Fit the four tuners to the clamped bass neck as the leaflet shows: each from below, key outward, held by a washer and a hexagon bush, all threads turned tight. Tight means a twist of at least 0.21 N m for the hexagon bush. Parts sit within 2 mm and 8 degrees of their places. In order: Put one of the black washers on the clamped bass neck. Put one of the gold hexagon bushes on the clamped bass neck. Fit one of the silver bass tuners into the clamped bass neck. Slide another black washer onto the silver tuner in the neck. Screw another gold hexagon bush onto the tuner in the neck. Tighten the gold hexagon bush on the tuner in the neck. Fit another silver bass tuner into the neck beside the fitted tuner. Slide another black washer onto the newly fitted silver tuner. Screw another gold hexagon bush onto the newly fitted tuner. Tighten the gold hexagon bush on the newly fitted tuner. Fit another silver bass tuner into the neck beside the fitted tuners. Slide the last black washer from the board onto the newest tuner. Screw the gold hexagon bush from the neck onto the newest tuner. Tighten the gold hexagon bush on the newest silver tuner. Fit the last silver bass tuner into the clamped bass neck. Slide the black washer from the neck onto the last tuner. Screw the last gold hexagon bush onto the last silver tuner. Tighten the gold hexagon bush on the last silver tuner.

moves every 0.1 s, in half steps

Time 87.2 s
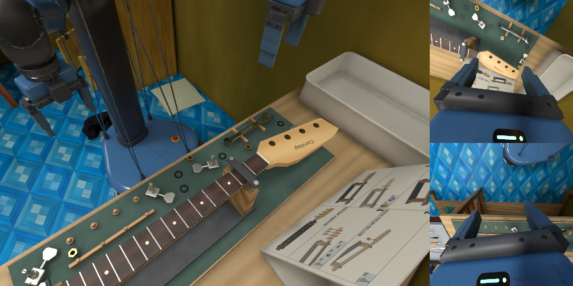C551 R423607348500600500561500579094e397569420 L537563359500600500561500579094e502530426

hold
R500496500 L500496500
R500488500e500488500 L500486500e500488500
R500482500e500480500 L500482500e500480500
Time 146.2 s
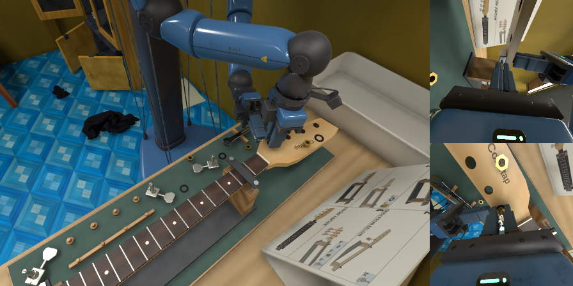C551 R542611342499600500505500400016e475559384 L538618349518500402500400500004e524567468

R500500500498602499500
R499500502498564499500
hold
hold
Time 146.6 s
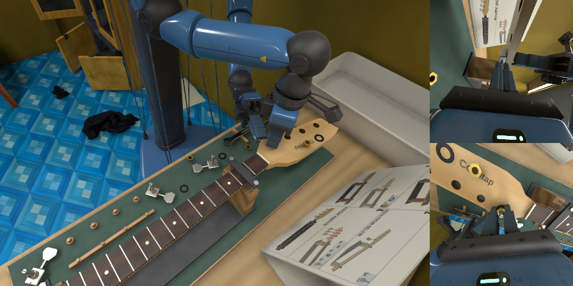C551 R543611342500600500467500406016e475559384 L538618349518500402500400500004e524567468

R499500502500500500500
hold
R499498502498500499510
hold
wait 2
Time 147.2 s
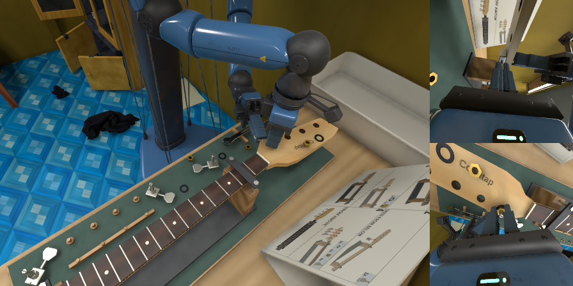C551 R542611342500600500467500406016e475559384 L538618349518500402500400500004e524567468

hold
R500500500
R501500498500492500500
R500500500500454500500
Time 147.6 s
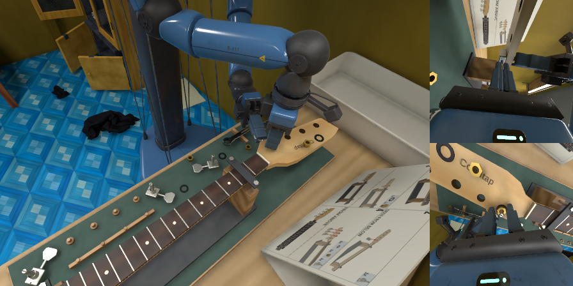C551 R542611342500600500467500405026e475559384 L538618349518501402500400499004e524567468

R500498500500412500500
R500498500500394500500
R500498500500390500500
R499500502500390500500
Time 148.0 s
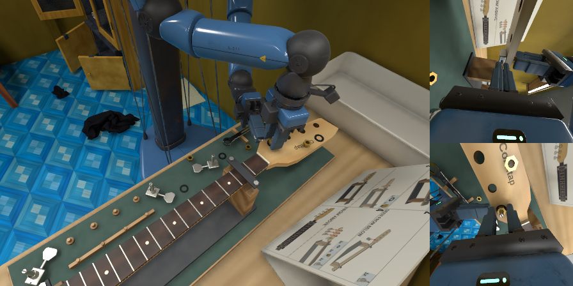C551 R542611342500600500541500409026e475559384 L538618349518501402500400499004e524567468

R500500500500390500500
R500500500500390500500
R500498500500390500500
R499498502500388500500
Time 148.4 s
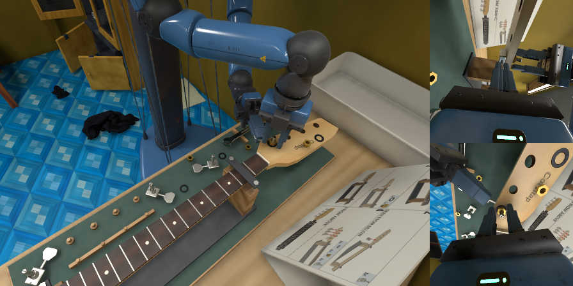C551 R542611342500600500591500459026e475559384 L538618349518501402500400499004e524567468

R499500502500390500500
R500500500500390500500
R500500500500390500500
R500498500500390500500
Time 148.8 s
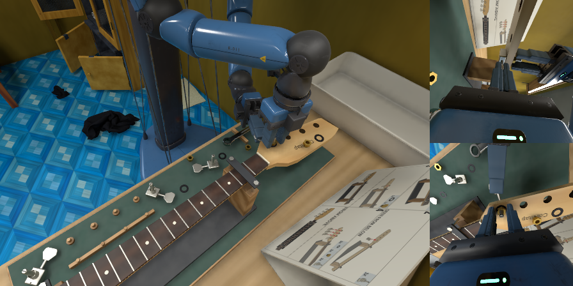C551 R542611342500600500586500550026e475559384 L538618349518501402500400499004e524567468

R500498500500390500500
R500498500500390500500
R499500502500390500500
R499500502500390500500
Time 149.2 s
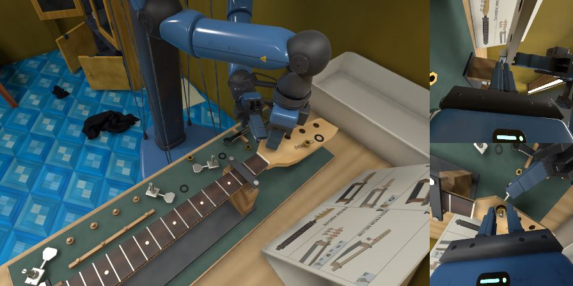C551 R542611342500600500521500598026e475559384 L538618349518501402500400499004e524567468

R500500500500390500500
R500500500498390499500
R500498500498398499474
R499498502500436500500
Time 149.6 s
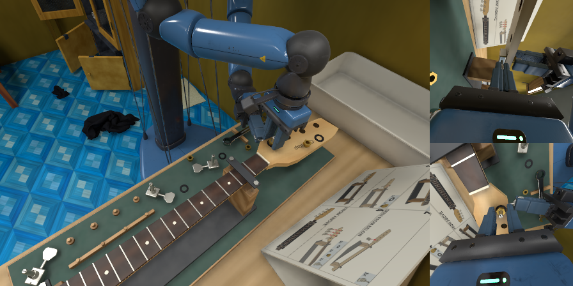C551 R542611342500600500450500587026e475559384 L538618349518501402500400499004e524567468

hold
R500500500500496500500
R499500502500508500500
R499500502500548500500
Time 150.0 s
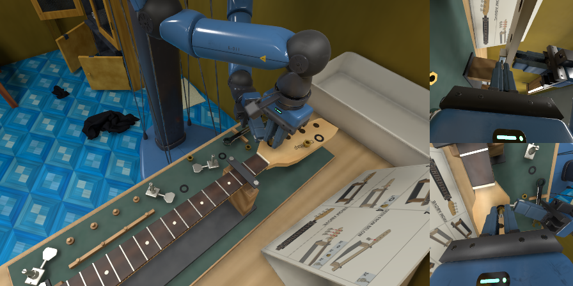C551 R543611342500600500437500577016e475559384 L538618349518501402500400499004e524567468

R499500502500588500500
R499500502500606500500
R499500502502610501500
R499500502502610501500
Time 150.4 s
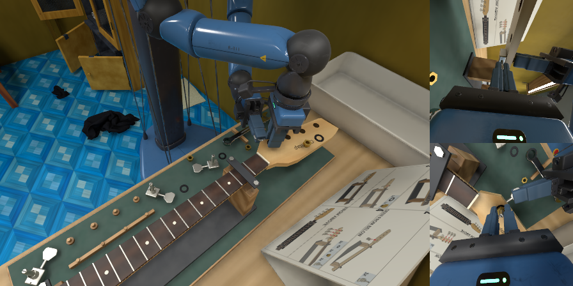C551 R543611342500600500495500600016e475559384 L538618349518500402500400499004e524567468

R499500502500610500500
R499500502501610498500
R499500502501610498500
R499500502500610500500
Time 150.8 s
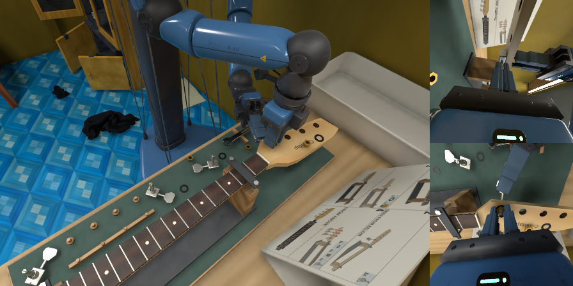C551 R542611342500600500578500563016e475559384 L538618349518501402500400499004e524567468

R499500502500610500500
R499500502501610498500
R499500502501612498500
R499500502500612500500
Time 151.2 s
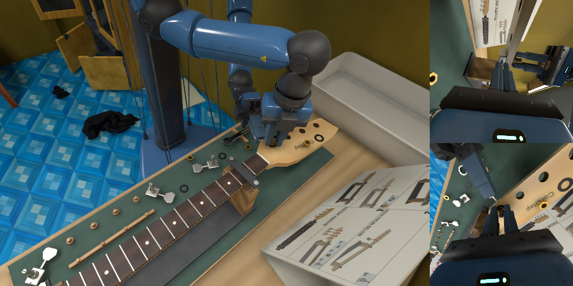C551 R542611342500600500599500484016e475559384 L538618349518501402500400499004e524567468

R499500502500610500500
R500500500498610499500
R500500500498610499500
R499500502499610497500
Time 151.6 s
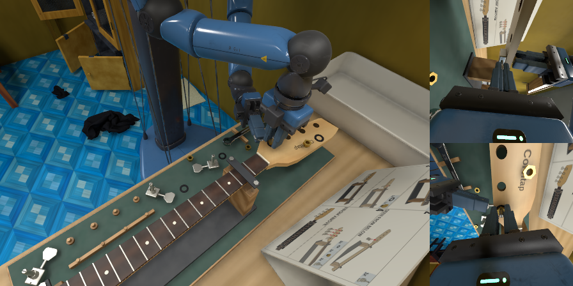C551 R542611342499600500563501422016e475559384 L538618349518500402500400500004e524567468

R499502502498610499500
R500502500500610500500
R499500502500602500510
R499500502498564499500
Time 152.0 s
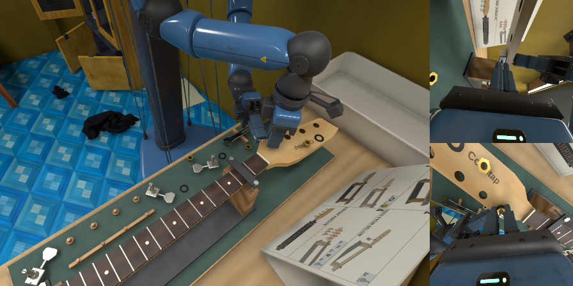C551 R543611342500600500476500403016e475559384 L538618349518501402500400499004e524567468

hold
hold
R500498500500492500500
R500498500500454500500
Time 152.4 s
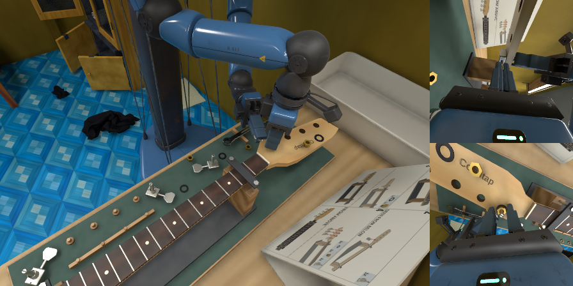C551 R542612342500600500469500405026e475559384 L538618349518501402500400499004e524567468

R500500500500412500500
R500500500500392500500
R500498500500390500500
R500498500500390500500
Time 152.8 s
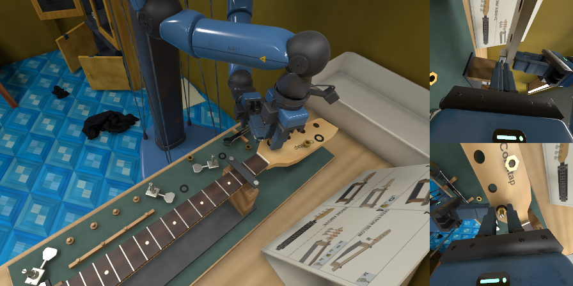C551 R542612342500600500541500409026e475559384 L538618349518501402500400499004e524567468

R500500500500390500500
R500500500500390500500
R500498500500390500500
R500498500500390500500
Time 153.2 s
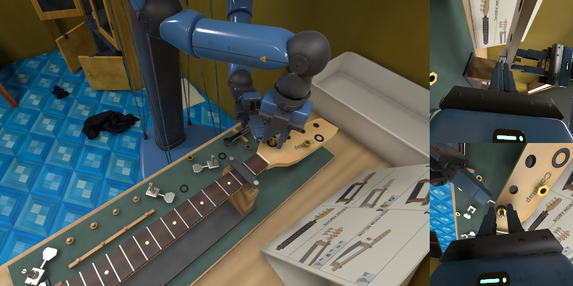C551 R542612342500600500595500469026e475559384 L538618349518501402500400499004e524567468

R500500500500390500500
R499500502500390500500
R499498502500390500500
R500498500500390500500
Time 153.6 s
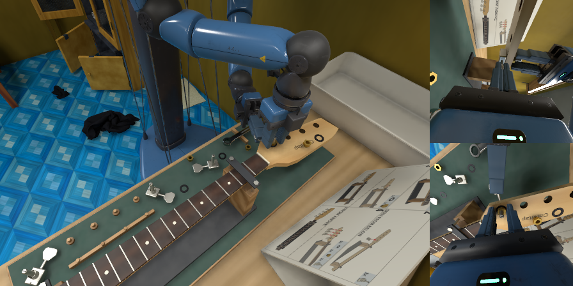C551 R542612342500600500591500541026e475559384 L538618349518501402500400499004e524567468

R500500500500390500500
R500500500500388500500
R499500502500388500500
R500500500500390500500
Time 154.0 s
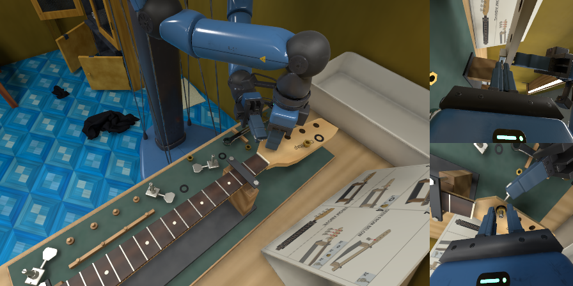C551 R542612342500600500520500598026e475559384 L538618349518501402500400499004e524567468

R500500500500390500500
R500498500500390500500
R499498502500398500474
R500498500498436499500
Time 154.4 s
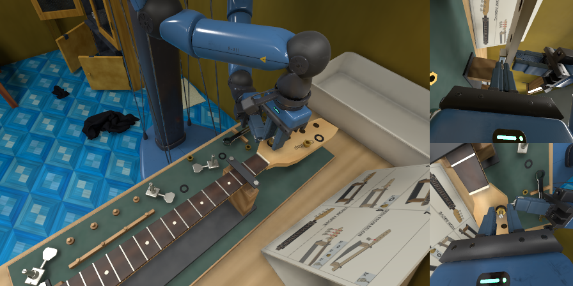C551 R542611342500600501443499582026e475559384 L538618349518501402500400499004e524567468

R500500500
hold
R499500502
hold
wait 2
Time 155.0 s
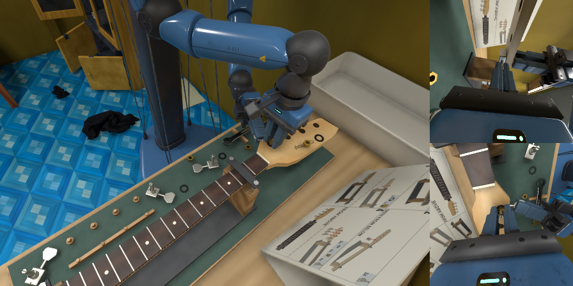C551 R543611342500600500435500576016e475559384 L538618349518501402500400499004e524567468

R499500502502546501500
R499500502502592501500
R499500502500608500500
R499500502500610500500
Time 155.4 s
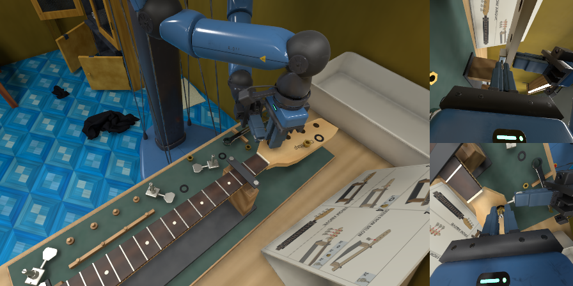C551 R542612342500600500474500597016e475559384 L538618349518501402500400499004e524567468

R499500502502610501500
R499500502503610499500
R500500500501610498500
R500500500500612500500
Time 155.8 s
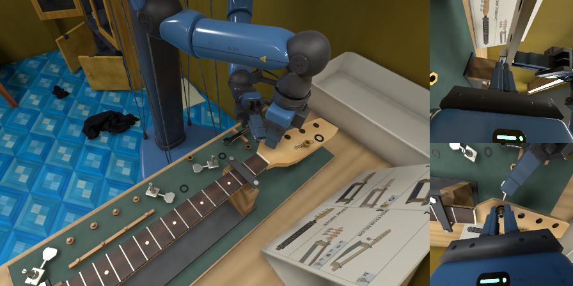C551 R542612342500600500563500578016e475559384 L538618349518501402500400499004e524567468

R500500500500610500500
R500500500501610498500
R500500500499610497500
R500500500499610497500
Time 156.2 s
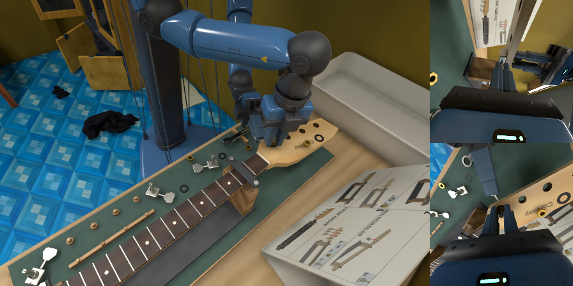C551 R542612342499600500600501505016e475559384 L538618349518501402500400499004e524567468

R499500502499610497500
R500500500500610500500
R500500500500610500500
R499500502498612499500
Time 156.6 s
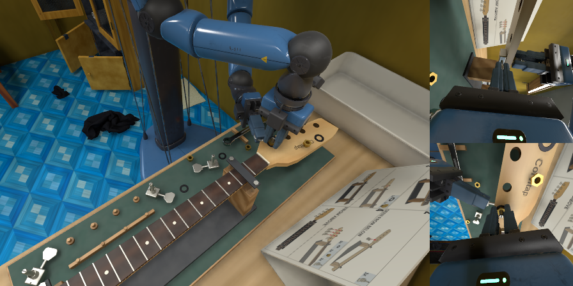C551 R543612342499600500571501430016e476559384 L538618349518501402500400499004e524567468

R499500502498612499500
R500500500498610499500
R500500500498610499500
R499500502498602499510
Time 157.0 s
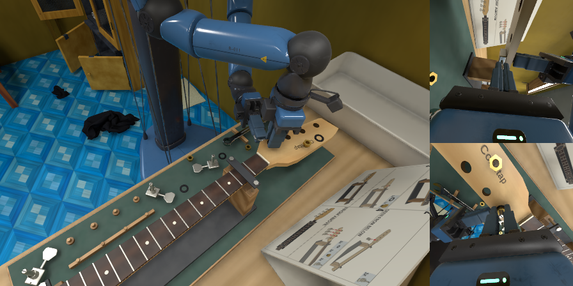C551 R543612342500600500494500400016e475559384 L538618349518500402500400500004e524567468

R499500502498564499500
hold
hold
R499500502500500500500
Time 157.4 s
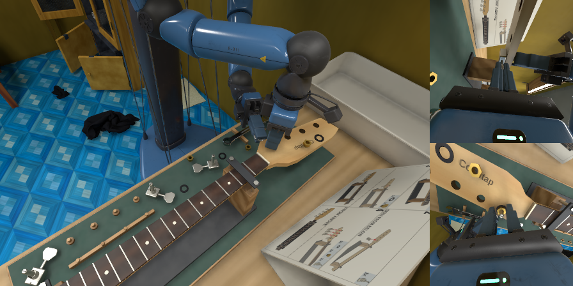C551 R542612342500600500467500406026e475559384 L538618349518501402500400499004e524567468

R500500500
R501500498500492500500
R500498500500452500500
R500498500500408500500
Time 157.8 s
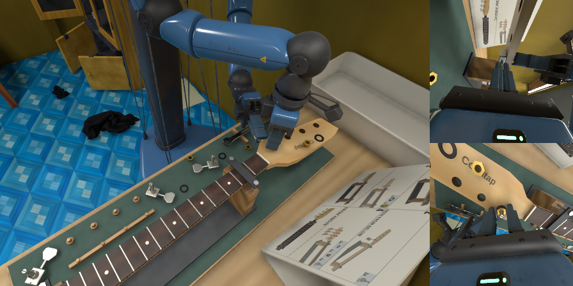C551 R542612342500600500481500402026e475559384 L538618349518501402500400499004e524567468

R500498500500388500500
R500498500500384500500
R499500502500386500500
R499500502501386498500
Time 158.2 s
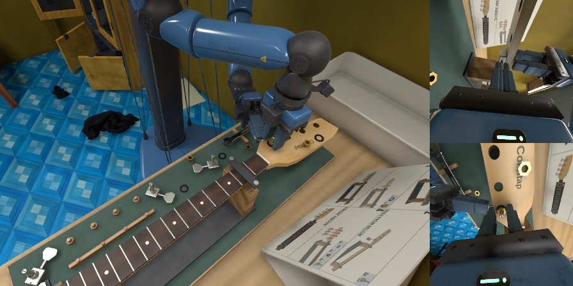C551 R542612342500600500562500422026e475559384 L538618349518501402500400499004e524567468

R500500500501384498500
R500500500500384500500
R500498500500386500500
R500498500500386500500
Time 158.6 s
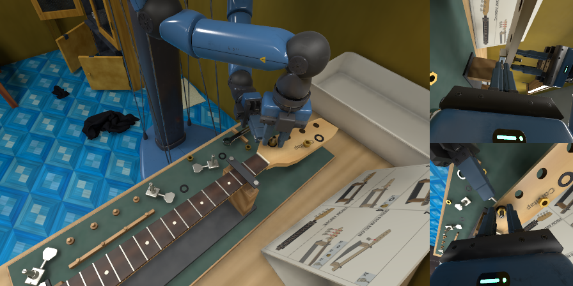C551 R542612342500600500600500498026e475559384 L538618349518501402500400499004e524567468

R500500500500386500500
R499500502500386500500
R499498502498384499500
R500498500498384499500
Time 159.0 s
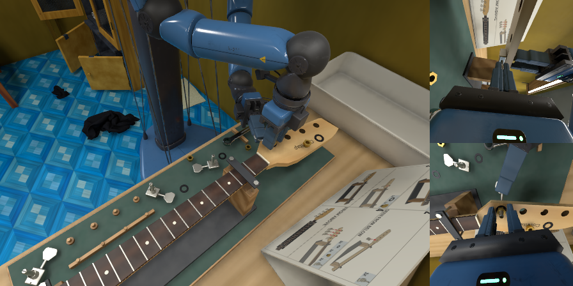C551 R542612342500600500566500575026e475559384 L538618349518501402500400499004e524567468

R500500500500386500500
R500500500500386500500
R500500500500384500500
R500500500499384502500
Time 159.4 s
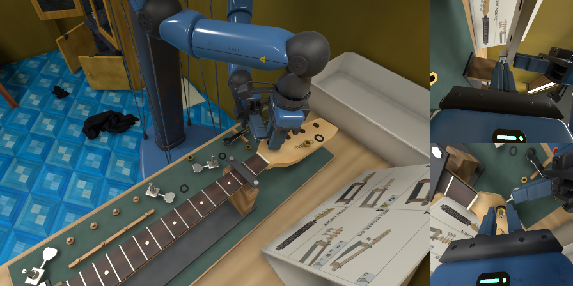C551 R543612342500600500485500599026e475559384 L538618349518501402500400499004e524567468

R500498500499386502500
R499498502500386500500
R499500502500384500500
R500500500500386500500
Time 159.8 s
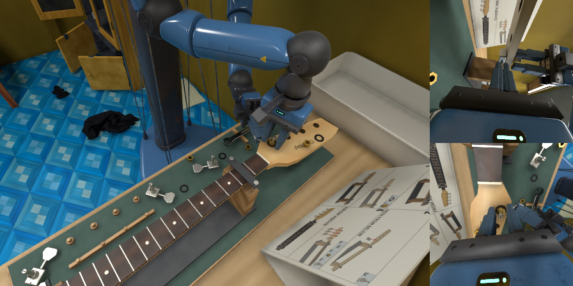C551 R542612342500600500415500552026e475559384 L538618349518501402500400499004e524567468

R500500500500386500500
R500498500500392500474
R499498502500434500500
R500500500501478498500
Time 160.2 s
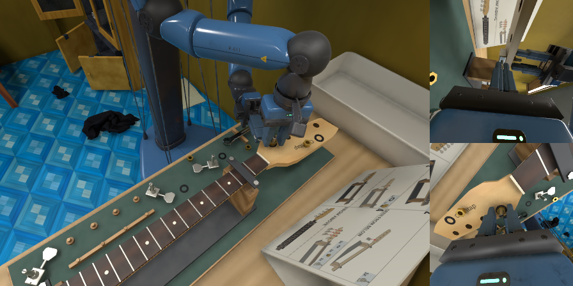C551 R542612342499600500401499486026e475559384 L538618349518501402500400499004e524567468

R500500500
R500500500500500500500
hold
R499498502500508500500
